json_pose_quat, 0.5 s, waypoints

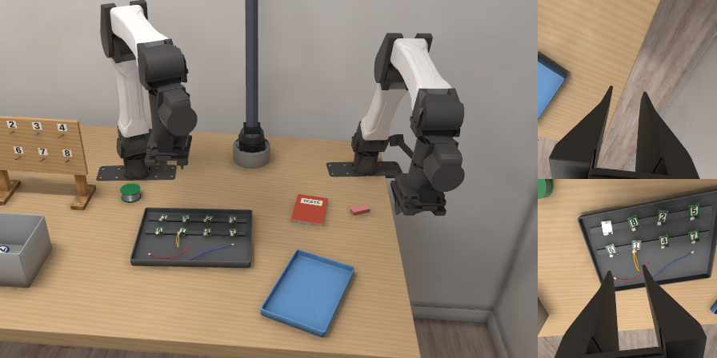R 277 -182 1005, 0 1 -100, 5 100 1, 31. L 398 293 963, 0 -3 -100, 0 100 -3, 31. Camera 1278 -79 1646, -82 8 -56, 8 100 3
{"right": {"position": [0.277, -0.182, 1.005], "rotation": [0.000, -0.025, -1.000, -0.005], "gripper": 0.031}, "left": {"position": [0.398, 0.293, 0.963], "rotation": [0.002, -0.002, -1.000, 0.017], "gripper": 0.031}}

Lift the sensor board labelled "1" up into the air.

{"right": {"position": [0.279, -0.174, 0.955], "rotation": [-0.116, -0.069, -0.991, 0.016], "gripper": 0.024}, "left": {"position": [0.366, 0.154, 0.989], "rotation": [-0.094, -0.251, -0.953, 0.143], "gripper": 0.026}}
